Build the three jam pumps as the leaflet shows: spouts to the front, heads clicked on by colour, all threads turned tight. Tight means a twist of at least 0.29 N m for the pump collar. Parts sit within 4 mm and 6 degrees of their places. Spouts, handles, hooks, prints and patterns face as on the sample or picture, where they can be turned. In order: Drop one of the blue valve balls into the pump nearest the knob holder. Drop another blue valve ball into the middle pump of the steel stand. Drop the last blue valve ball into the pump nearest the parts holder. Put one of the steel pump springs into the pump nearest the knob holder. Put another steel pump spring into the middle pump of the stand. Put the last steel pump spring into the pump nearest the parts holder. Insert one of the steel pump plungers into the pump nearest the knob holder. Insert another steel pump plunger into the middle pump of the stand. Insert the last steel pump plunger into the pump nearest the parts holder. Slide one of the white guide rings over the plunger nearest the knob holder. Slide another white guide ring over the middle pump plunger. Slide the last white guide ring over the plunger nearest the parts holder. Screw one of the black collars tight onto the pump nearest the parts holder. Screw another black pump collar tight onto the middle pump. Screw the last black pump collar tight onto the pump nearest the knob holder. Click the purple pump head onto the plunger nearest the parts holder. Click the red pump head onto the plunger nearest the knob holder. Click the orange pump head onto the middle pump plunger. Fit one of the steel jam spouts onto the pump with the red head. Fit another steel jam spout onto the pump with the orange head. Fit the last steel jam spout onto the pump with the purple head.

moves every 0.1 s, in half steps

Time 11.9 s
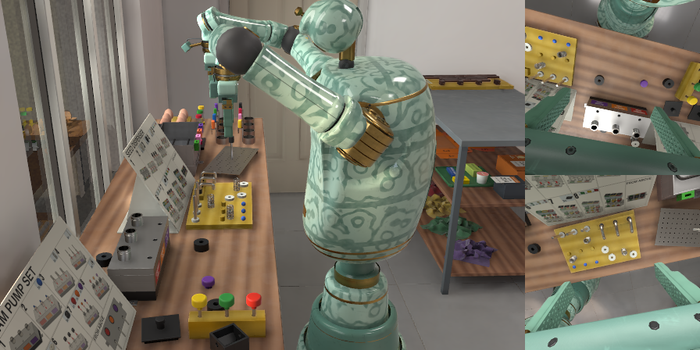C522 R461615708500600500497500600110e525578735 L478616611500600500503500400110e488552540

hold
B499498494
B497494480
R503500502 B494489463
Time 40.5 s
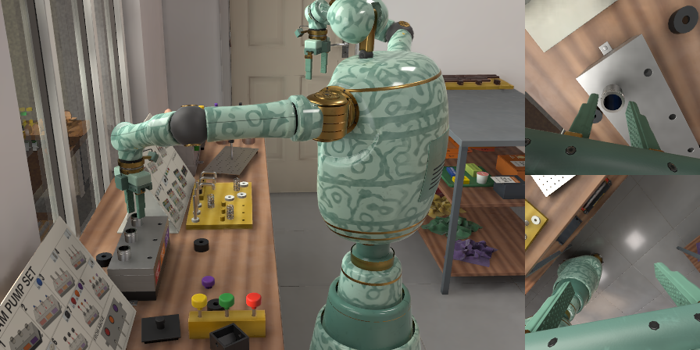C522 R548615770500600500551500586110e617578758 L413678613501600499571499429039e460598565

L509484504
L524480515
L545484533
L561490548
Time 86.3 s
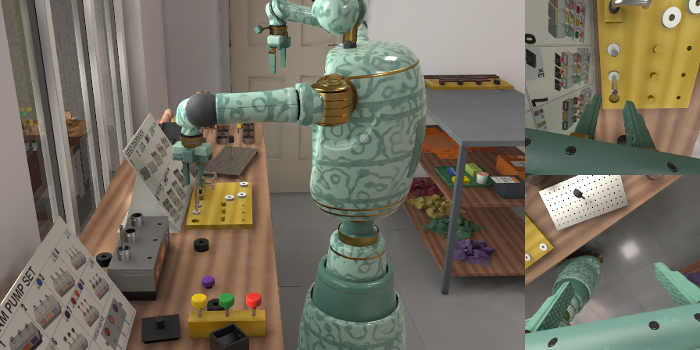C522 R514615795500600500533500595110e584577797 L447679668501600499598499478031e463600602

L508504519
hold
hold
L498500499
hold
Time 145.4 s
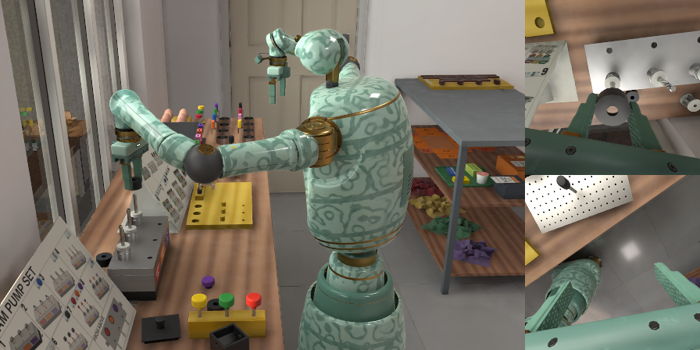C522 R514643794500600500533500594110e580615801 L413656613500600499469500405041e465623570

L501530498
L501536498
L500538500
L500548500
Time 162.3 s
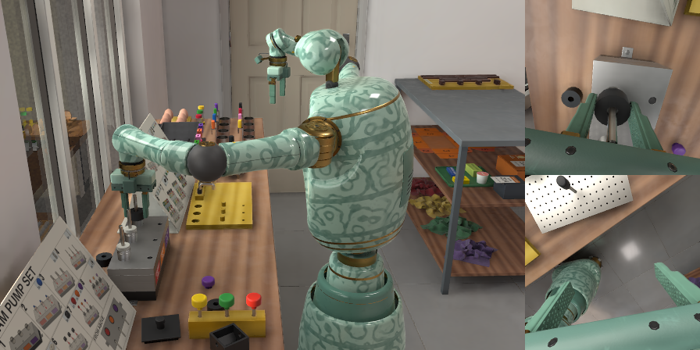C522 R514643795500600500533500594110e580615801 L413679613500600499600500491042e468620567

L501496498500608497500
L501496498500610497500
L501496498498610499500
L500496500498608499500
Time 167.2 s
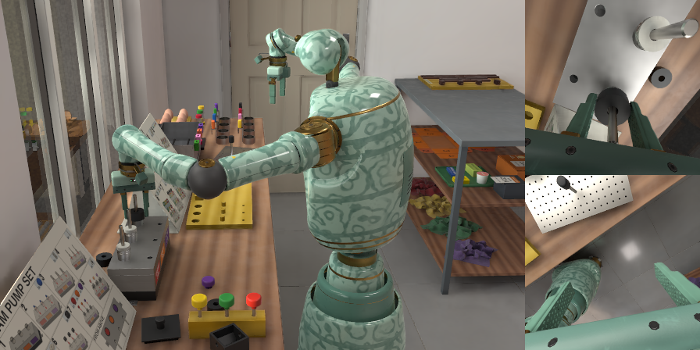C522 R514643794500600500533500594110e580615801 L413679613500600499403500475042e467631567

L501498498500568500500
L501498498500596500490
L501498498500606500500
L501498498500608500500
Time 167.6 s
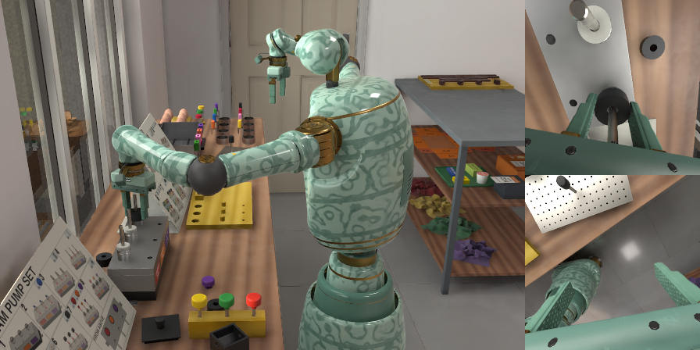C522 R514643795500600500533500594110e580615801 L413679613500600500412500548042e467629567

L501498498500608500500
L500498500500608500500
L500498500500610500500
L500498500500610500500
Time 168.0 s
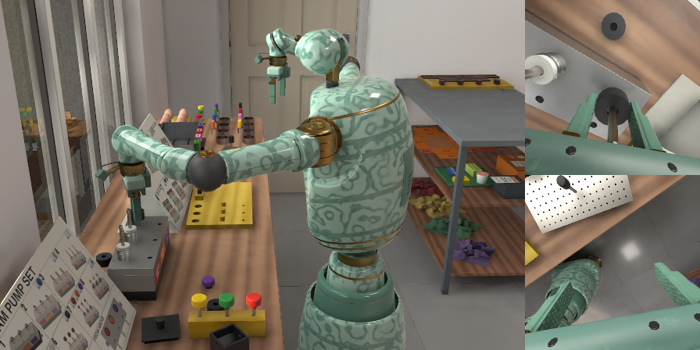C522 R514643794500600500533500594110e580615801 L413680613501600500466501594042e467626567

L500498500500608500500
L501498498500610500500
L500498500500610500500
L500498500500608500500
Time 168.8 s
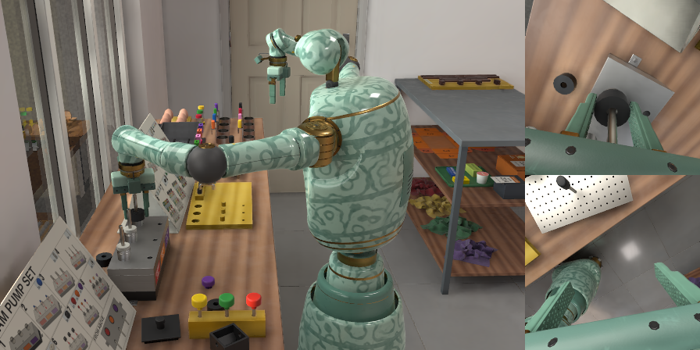C522 R514643795500600500533500594110e580615801 L413680614500600500599500517042e467621567

L502498497498616499500
L501498498500590500500
L501498498500548500500
L501498498500518500500
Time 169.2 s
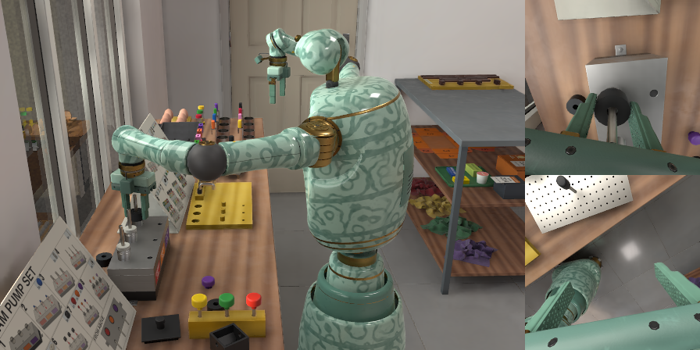C522 R514643795500600500533500594110e580615801 L413680613501600500595499470043e468620567

hold
hold
L501498498500508500515
hold
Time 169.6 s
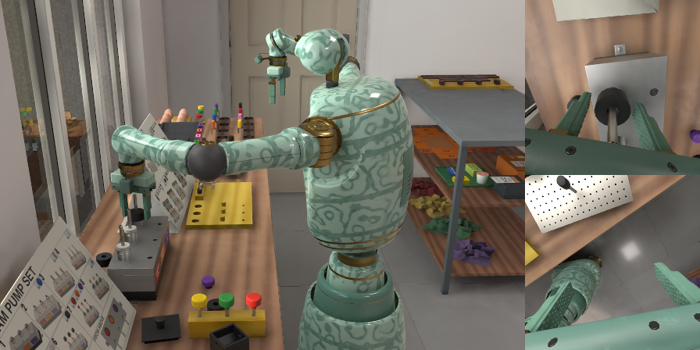C522 R514643794500600500533500594110e580615801 L413680613501600500595499468058e468620567

hold
hold
L500498500500476500500
L500498500500430500500
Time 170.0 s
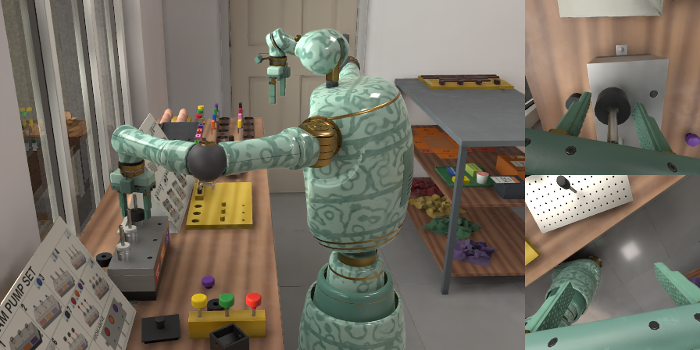C522 R514643794500600500533500594110e580615801 L413679613501600500598499482057e467620567

L502500501500400500500
L503500500500392500500
L501498498500392500500
L501500498500392500500e501502498
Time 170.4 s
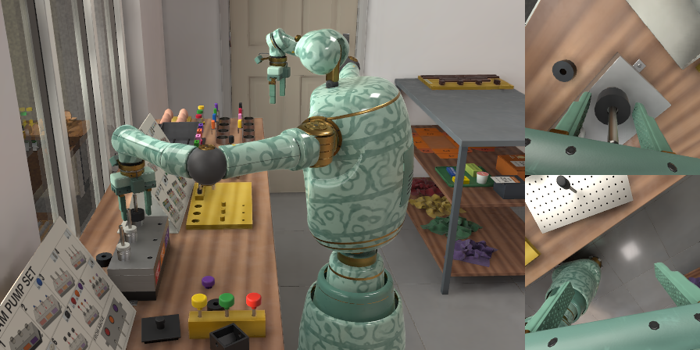C522 R514643794500600500533500594110e580615801 L413680613501600500586500551057e467622567

L500492500500416500500
L500478500500460500500
L500458500500486500500
L500434497500486500500
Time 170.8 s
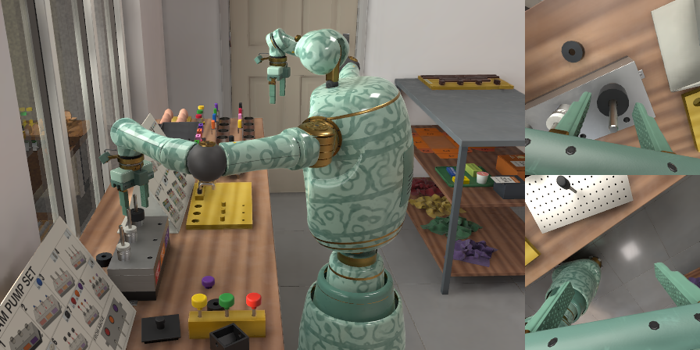C522 R514643794500600500533500594110e580615801 L413673613501600500558500581057e468620567

L492422494500480500500
L481428486500478500500
L472448481500480500500
L467472478498482499500
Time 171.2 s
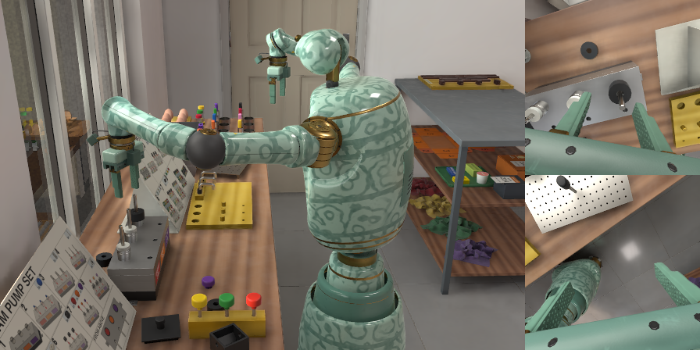C522 R514643794500600500533499594110e580615801 L408659610501600500544500590057e467614569

L459500475498482499500
L454528471499480502500
L453552470499476502500
L456572472499472502500
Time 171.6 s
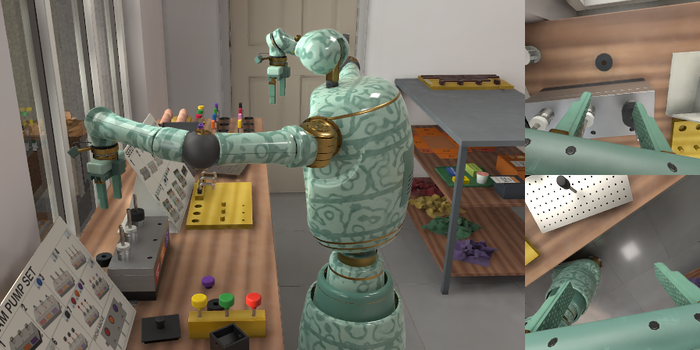C522 R514643794500600500533499594110e580615801 L398667604501600499528500596057e463616575

L464586478499470502500
L473592483502470501500
L480594487500470503500
L487592490499470502500
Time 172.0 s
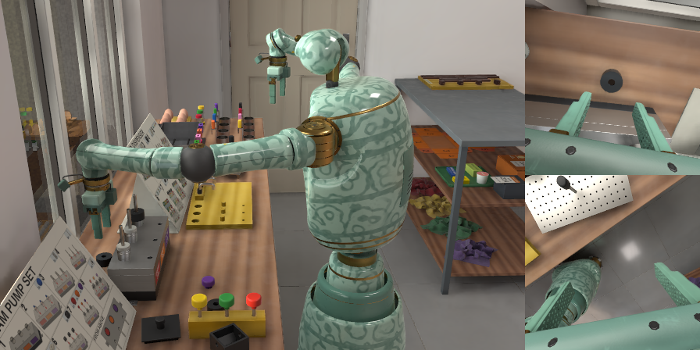C522 R514643794500600500533500594110e580615801 L392687600501600499505501600057e461626579

L492578494499476502500
L497554498499484502500
L500528500502492501500
L502510501502496501500
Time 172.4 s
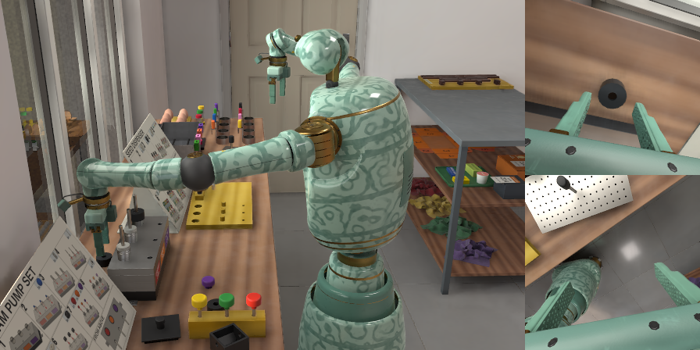C522 R514643794500600500533500594110e580615801 L391698600501600500494500600057e460632582

hold
hold
L501508498
L501520498
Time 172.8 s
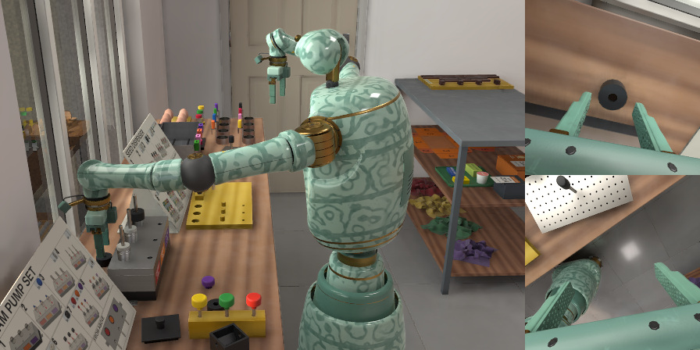C522 R514643795500600500533500594110e580615801 L391698600501600500494500600057e460633582

L500530500
L500536500
L500532500
L500522500
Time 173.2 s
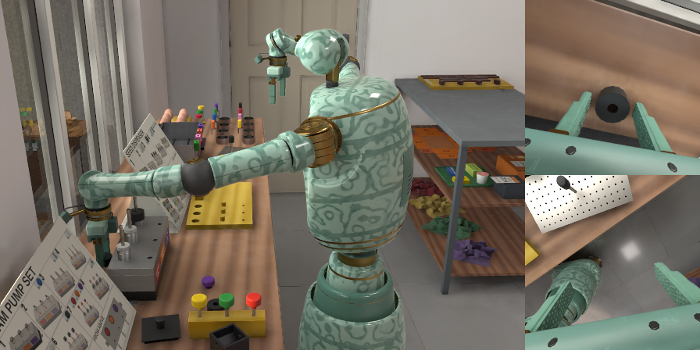C522 R514643794500600500533500594110e580615801 L391706600501600500494500600057e460637584

hold
L501502498
hold
L501500498500500500460
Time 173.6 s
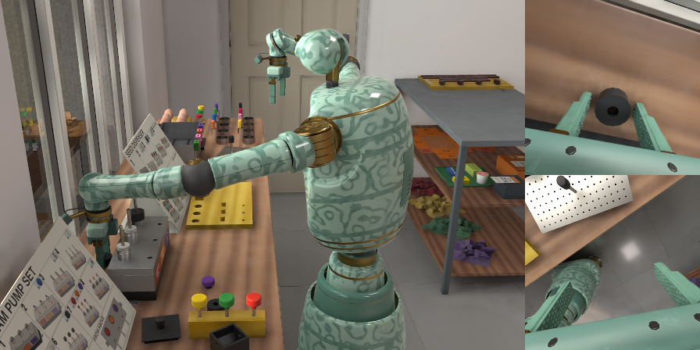C522 R514643794500600500533500594110e580615801 L391707600501600500494500600057e460637584

L500498500500500500460
L502498501500500500460
L502498501499500502490
L501500498499500502490
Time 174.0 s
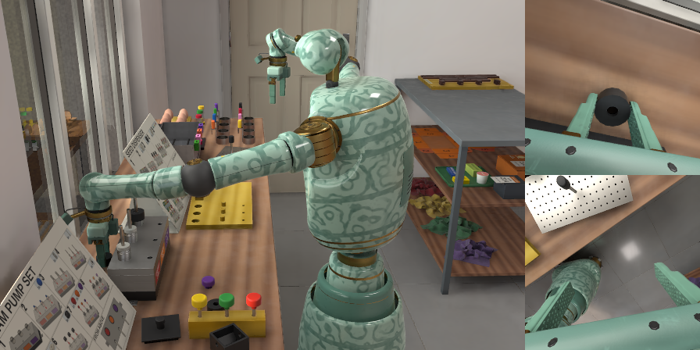C522 R514643794500600500533500594110e580615801 L391707600500600499494501600041e460637584

L501500498500502500490
hold
hold
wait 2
L500484500500496500500
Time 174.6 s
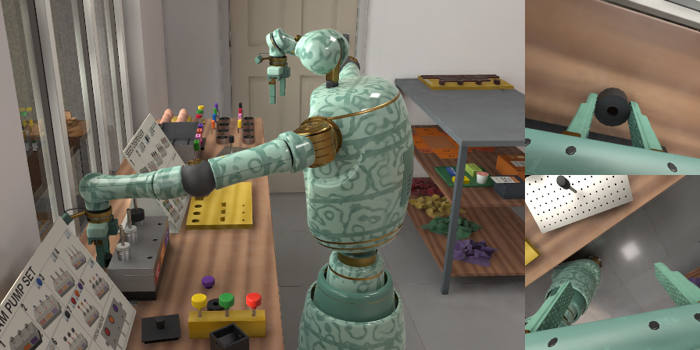C522 R514643794500600500533500594110e580615801 L391707600500600499495501600041e460637584

L500464500500490500500
L503440500500480500500
L504422498500472500500
L507412498500468500500
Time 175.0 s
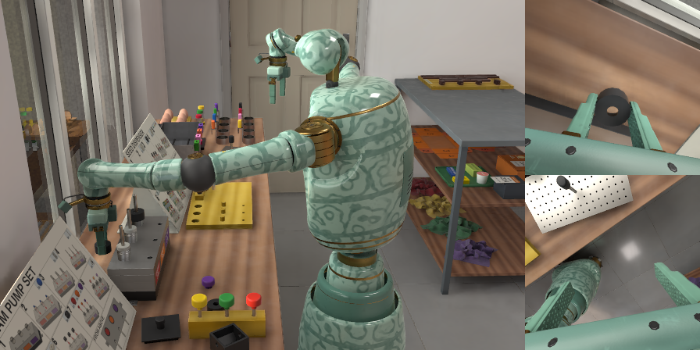C522 R514643794500600500533500594110e580615801 L391698600500600499483501599041e461631580

L510410497501466498500
L514410495501466498500
L516410492498466499500
L522412491498466499500
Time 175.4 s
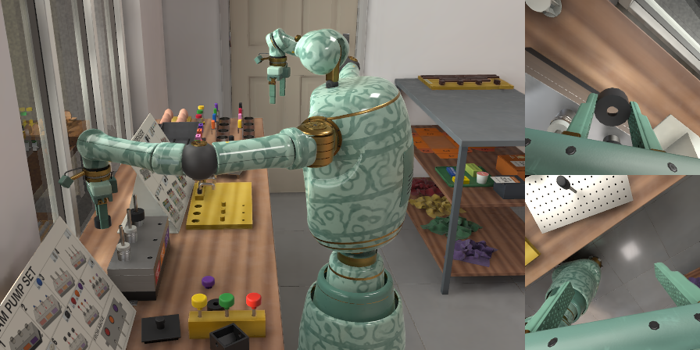C522 R514643794500600500533500594110e580615801 L394675599500600499456501590041e462622576

L530416487501466498500
L540424483501468498500
L550436480500468500500
L558456476500470500500
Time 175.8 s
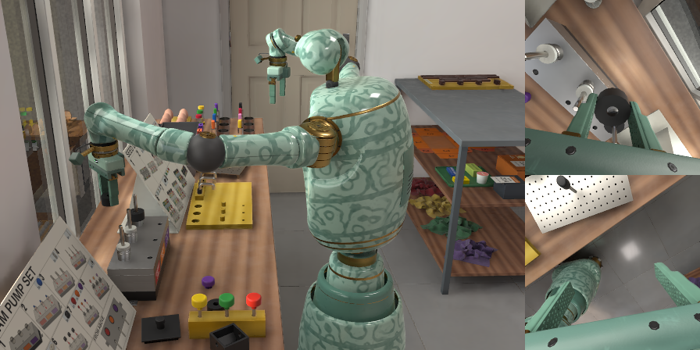C522 R514643794500600500533500594110e580615801 L402659595500600499434501575041e468615567

L559478474501474498500
L548496479500480497500
L536504485500482497500
L519504492500470500500
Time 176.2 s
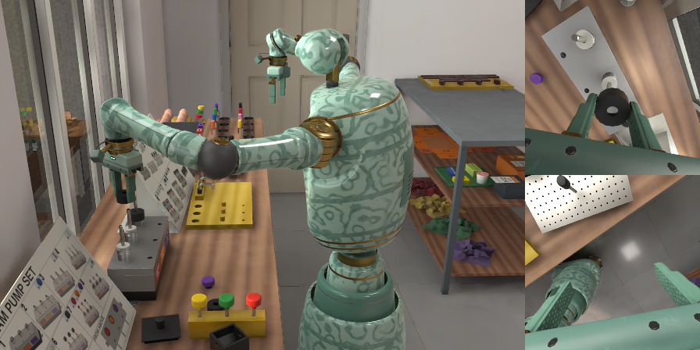C522 R514643794500600500533500594110e580615801 L412656591500600499423501564041e475616558

L507502498500450500500
L500500500501424498500
L500500500500402500500
L501500498500394500500
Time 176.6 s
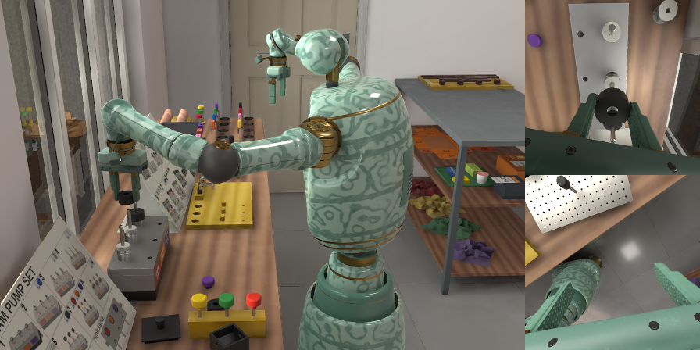C522 R514643794500600500533500594110e580615801 L413656590501600499401501511041e475617558

L501500498500394500500
L500500500500392500500
L502500501500390500500
L502498501500392500500
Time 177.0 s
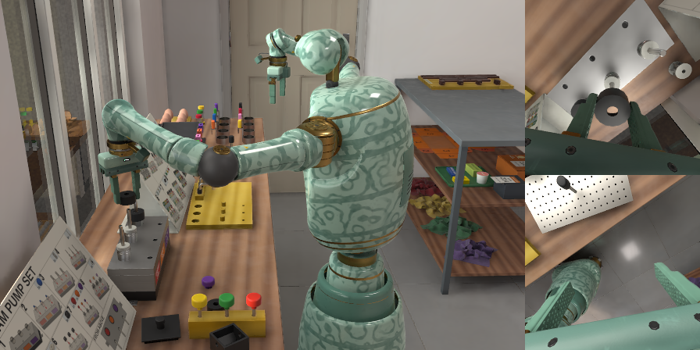C522 R514643794500600500533500594110e580615801 L413657590501600499425500434041e475620558

L500498500500396500500
L500500500500414500500
L501500498500438500500
L503498500500468500500
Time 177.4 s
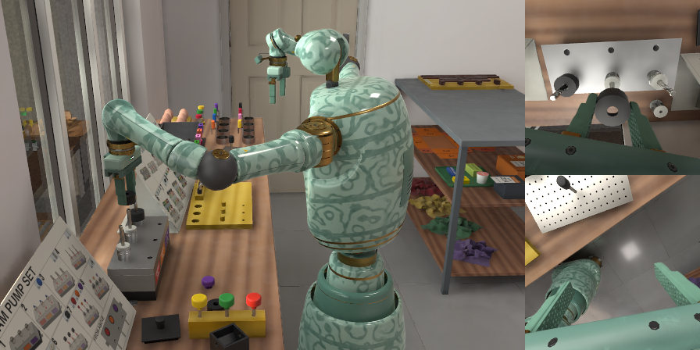C522 R514643794500600500533500594110e580615801 L413656590501600499480499402041e474622558

L500498500500490500500
L500498500
hold
L503502500
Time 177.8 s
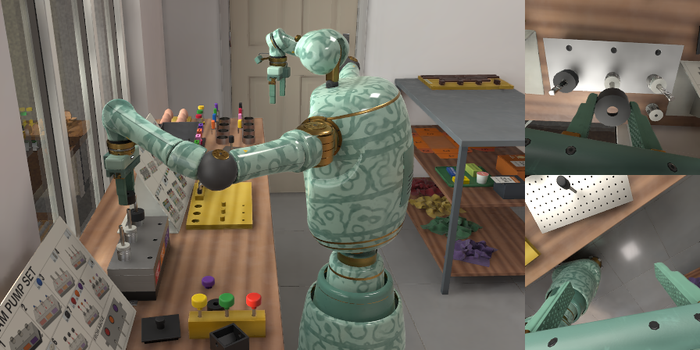C522 R514643794500600500533500594110e580615801 L413656590501600499485499401041e474622558

L502514501
L500526500
L500534500
L500538500
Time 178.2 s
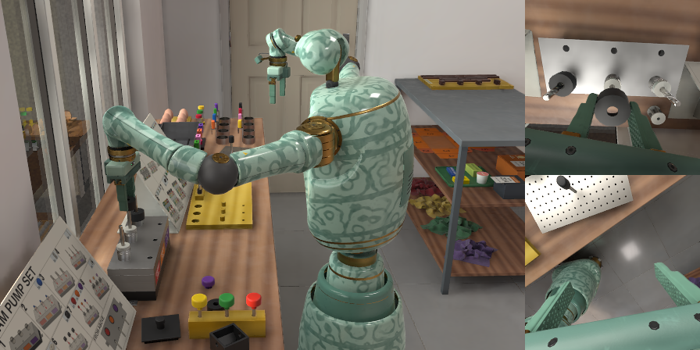C522 R514643794500600500533500594110e580615801 L413662590501600499484499401041e474625558

L501548498
L501556498
L501550498
L503540500
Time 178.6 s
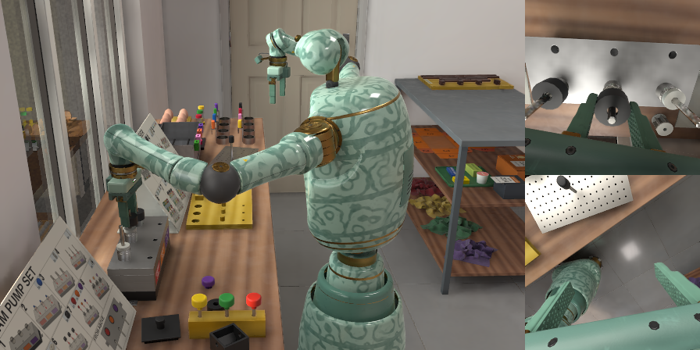C522 R514643794500600500533500594110e580615801 L413673590501600499484499401041e475630557

L502530501
L502522501500504500500
L500510500500530500500
L500504500500562500500
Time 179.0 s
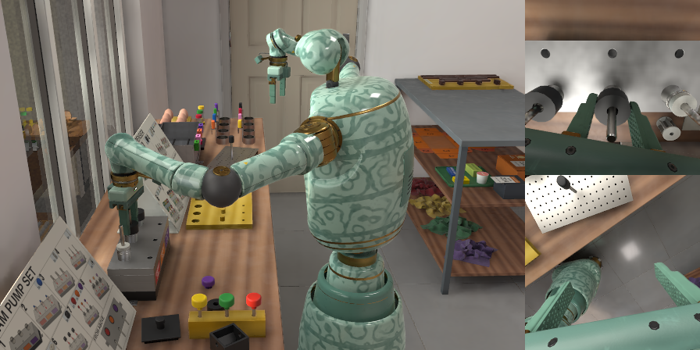C522 R514643794500600500533500594110e580615801 L413677590501600499475499403041e476632556

L500504500500586500500
L500504500500602500500
L500504500500610500500
L500504500500610500500
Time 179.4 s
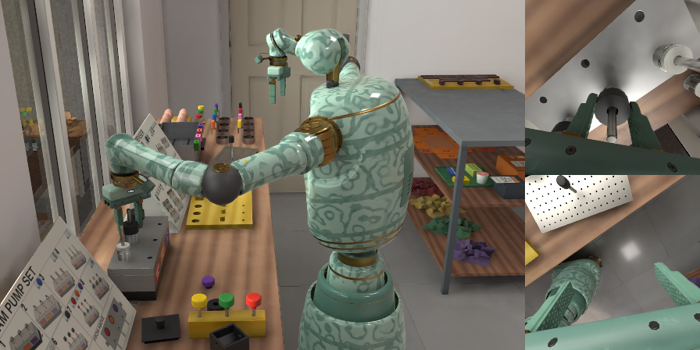C522 R514643794500600500533500594110e580615801 L414678590500600499417500445041e476630556

L500504500500610500500
L500504500500610500500
L500504500500612500500
L500504500500612500500
